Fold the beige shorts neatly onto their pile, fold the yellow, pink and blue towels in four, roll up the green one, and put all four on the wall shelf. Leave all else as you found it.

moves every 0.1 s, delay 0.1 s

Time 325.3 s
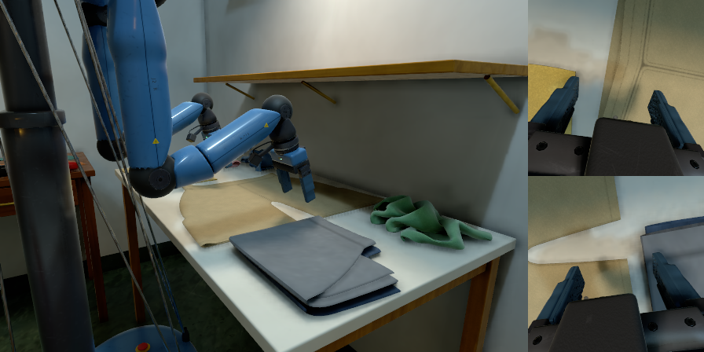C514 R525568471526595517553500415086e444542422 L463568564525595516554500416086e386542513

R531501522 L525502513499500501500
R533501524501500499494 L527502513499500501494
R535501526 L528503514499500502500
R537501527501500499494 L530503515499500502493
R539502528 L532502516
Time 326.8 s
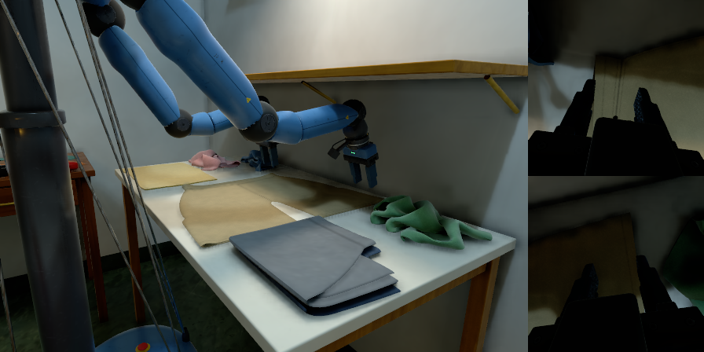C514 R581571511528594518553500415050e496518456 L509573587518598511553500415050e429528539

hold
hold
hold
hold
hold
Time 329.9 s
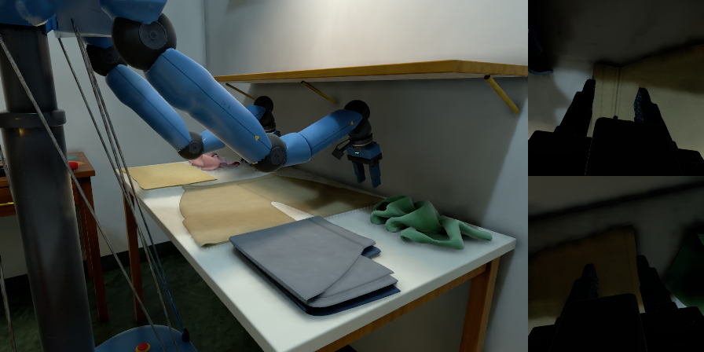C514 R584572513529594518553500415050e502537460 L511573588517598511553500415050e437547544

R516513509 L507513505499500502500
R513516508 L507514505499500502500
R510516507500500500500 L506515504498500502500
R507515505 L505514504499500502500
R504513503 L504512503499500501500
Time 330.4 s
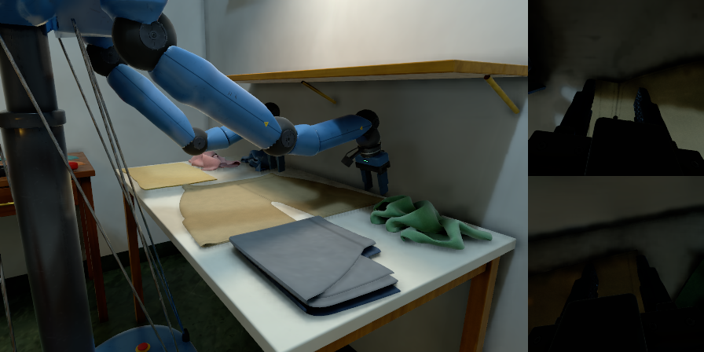C514 R591579517527595517554500416050e509527464 L514580590513599509553500415050e441543546

R502507501 L503507501
L501502501500500500500
R500499500
hold
R500500500
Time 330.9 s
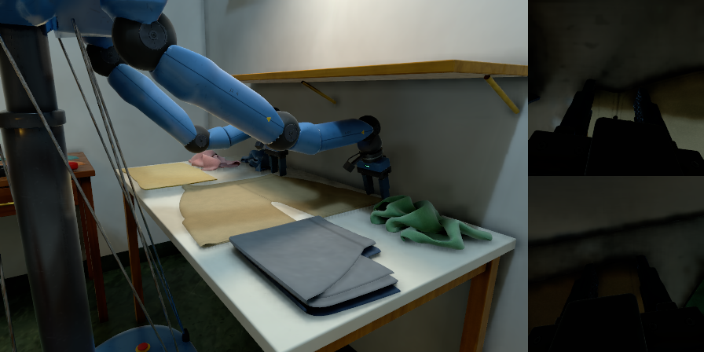C514 R593583518528595517554500416050e510525465 L516584591512599507553500415050e442542547

R501501500 L500502500
R501503501 L500503500
R501504501 L500504500
R501504501 L500504500
R501503500 L500504500
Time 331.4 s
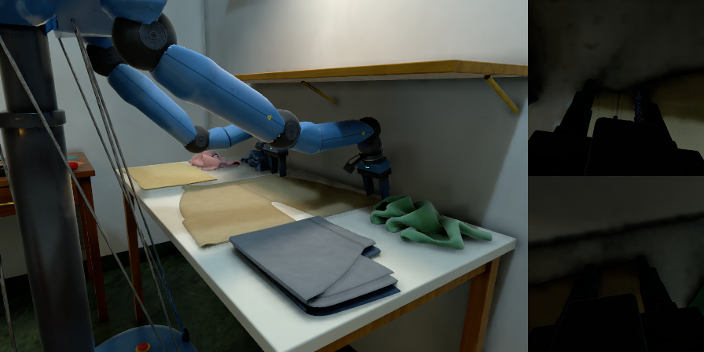C514 R594585518527595517554500416050e510524465 L516585591512599507553500415050e442542547

R500503500 L500504500
L500504500
L501505500
R501503500
R501503501500500500492 L500504500500500500491
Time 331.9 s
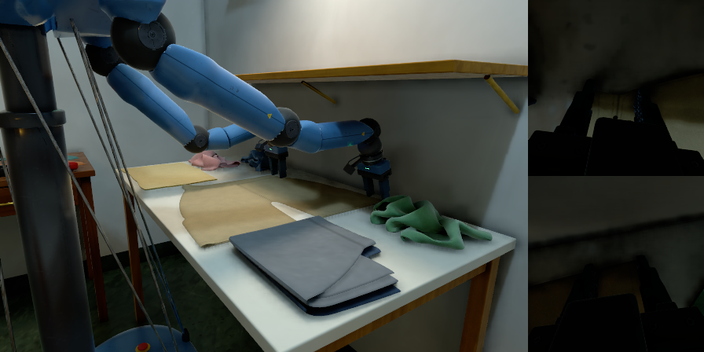C514 R594585519528594518554500416050e511523465 L516586591512599508553500415050e442542547

R500504501 L501504500
R499504502500500501490 L501504499500500500490
R499504502500500501494 L502504498
R499504502500500500490 L502505498
R499504502 L502505498
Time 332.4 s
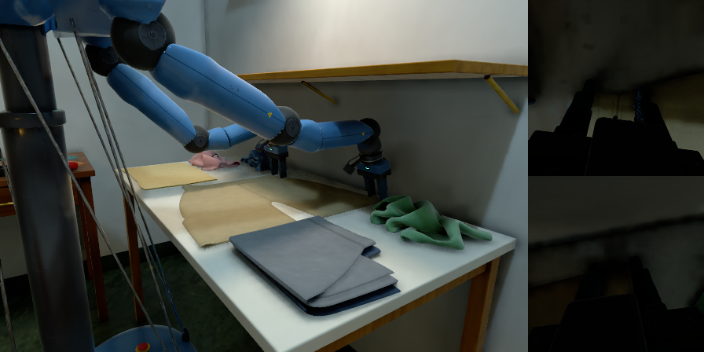C514 R594585519528594518554500416037e511522466 L516586591512599508553501415050e442542546

R500505502500500501493 L501505498499500500490
R499505502 L501505498499500500490
R499505502500500500493 L501505498499500501490
R499505502 L501505498500500501490
R499505502500500501494 L501505499500500500490
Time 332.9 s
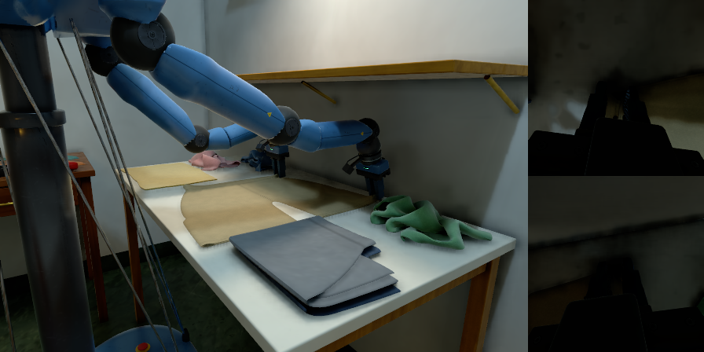C514 R593585520528594518554500416018e511522466 L517586590512599508553500415022e442542546

R499505502 L501506498
R499505502499500500495 L501506499499500500493
L501506499
R500505501 L501506500
R500505502 L501506499
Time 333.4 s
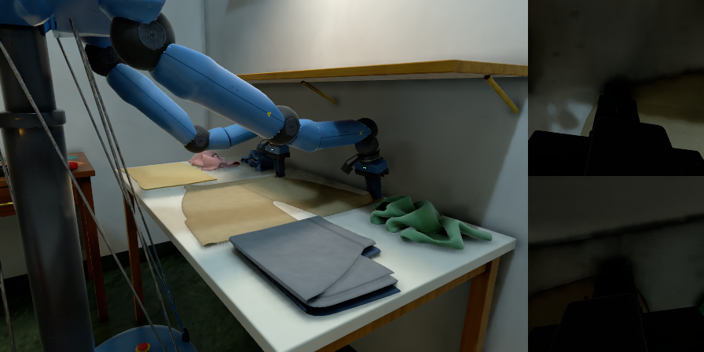C514 R592585521528594517554499416006e510522467 L517586589512599507553500415006e443542546

R499505502 L501505499
L501506499
R500506501
hold
L501505500
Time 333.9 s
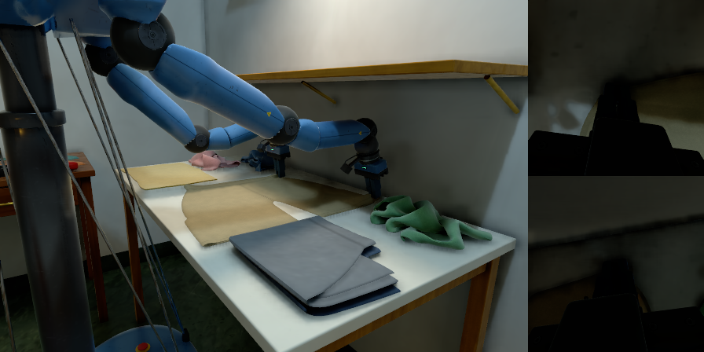C514 R592585521528594517554499416006e510522467 L518586589512599508553500415006e443542545

hold
hold
R500506501
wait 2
R500502501501500500500 L500502500500500500500
R499498500502501499500 L500499500501500499500
R498493499502501498495 L500495500502500498500
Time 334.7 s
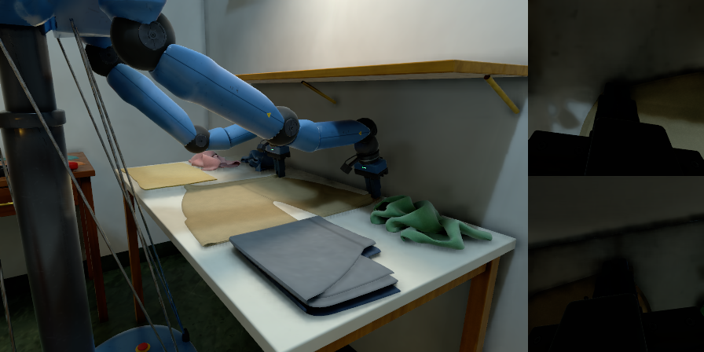C514 R592585522528594518554500416006e510522467 L518586589512599508553500415006e443542545

R497489498502500498500 L499492499502500497500
R495486497502500497500 L497489498502499497500
R493485496502500497500 L496488498502499497500
R492486495502500497500 L496488498502500497500
R492485494502500497500 L495489497502500497500
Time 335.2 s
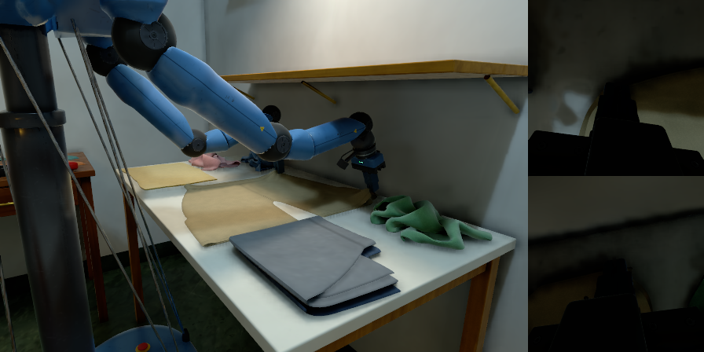C514 R590579520533592521554501416003e505532463 L517581588517598512554501416006e440545544

R490484493502500496500 L495488496502500496500
R487483492503500496500 L493487496503500495500
R484483490503500495500 L491487495504500494500
R482483488503501495500 L490487494504500494500
R481485487503500495500 L490489493504500494500
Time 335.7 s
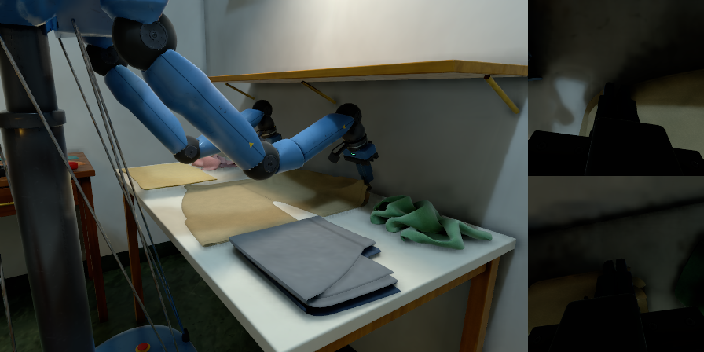C514 R583570516540588526553500415003e497542458 L513574586526595517554500416006e435550540

R481488488503500495500 L489491493503500495500
R482491488503500496500 L489494493503500496500
R483492489502500497500 L490495494503500496500
R484494489502500497500 L491496494503500496500
R485495490502500497500 L490497494502500496500
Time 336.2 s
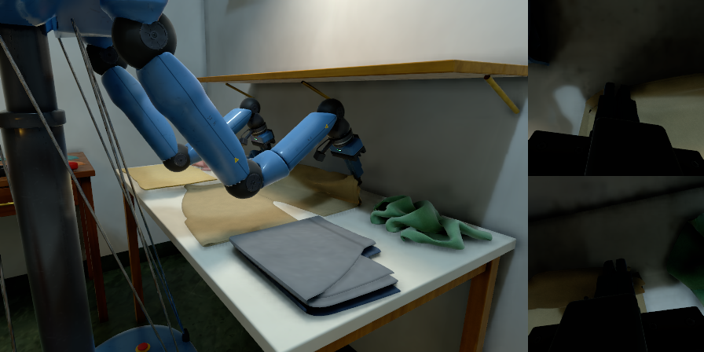C514 R573564509547583531553501415003e487552452 L507570582535591523554500416006e427556536

R486497491501500497500 L491498494502500497500
R488498493501500498500 L492498495502500498500
R493499496
hold
L500500500500500500500
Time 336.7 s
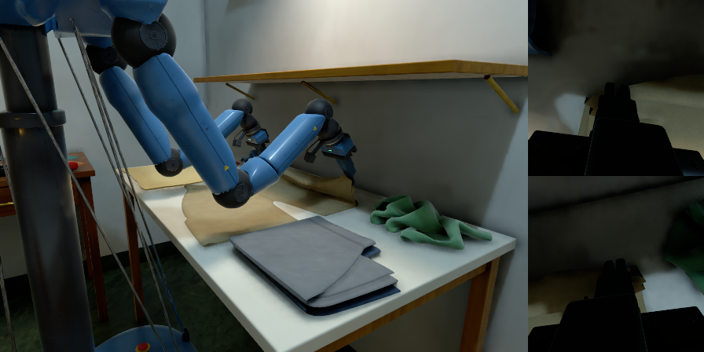C514 R567562506550580532554501416003e481557448 L504569580539589525554500416006e421559532

hold
hold
hold
hold
hold
hold
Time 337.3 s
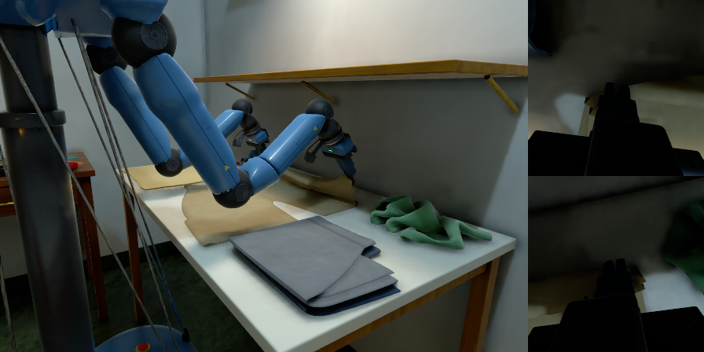C514 R567563506550580532554501416003e481557448 L504569580539589525554500416006e421559532

L500500500
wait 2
B497500500
B486500500
B470500500
B457500500
B450500500
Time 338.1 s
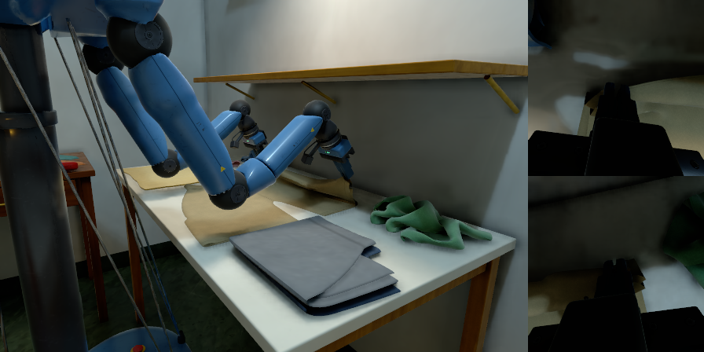C514 R563564503549581532554501416003e476557444 L500571577538589525554500416006e416559529

B449500500
B456500500
B470500500
B486500500
hold
